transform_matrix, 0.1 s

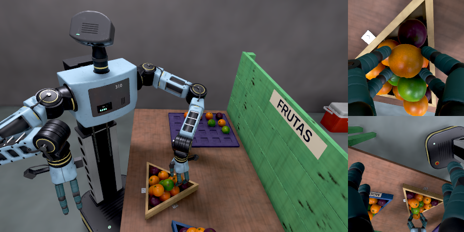R 402 -318 324, 0 0 -100, -96 29 0, 112, tips 19 -66 131, 19 66 131, -19 66 131, -19 -66 131. L 471 118 93, 0 0 -100, 94 -35 0, 40, tips 19 28 131, 19 -28 131, -19 -28 131, -19 28 131. Base. Camera 891 -398 928, -56 59 -58, 68 73 8
right matrix: -0.294 -0.956 0.003 0.402 -0.956 0.294 0.000 -0.318 -0.001 -0.003 -1.000 0.324; gripper: 0.112; thumb: 0.019 -0.066 0.131; index: 0.019 0.066 0.131; middle: -0.019 0.066 0.131; ring: -0.019 -0.066 0.131
left matrix: 0.346 0.938 0.003 0.471 0.938 -0.346 0.001 0.118 0.002 0.002 -1.000 0.093; gripper: 0.040; thumb: 0.019 0.028 0.131; index: 0.019 -0.028 0.131; middle: -0.019 -0.028 0.131; ring: -0.019 0.028 0.131
base: 0.000 0.000 0.000

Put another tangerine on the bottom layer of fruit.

right matrix: -0.294 -0.956 0.003 0.402 -0.956 0.294 -0.001 -0.318 0.000 -0.003 -1.000 0.324
left matrix: 0.346 0.938 0.003 0.471 0.938 -0.346 0.001 0.117 0.002 0.002 -1.000 0.094; gripper: 0.042; thumb: 0.019 0.029 0.131; index: 0.019 -0.029 0.131; middle: -0.019 -0.029 0.131; ring: -0.019 0.029 0.131
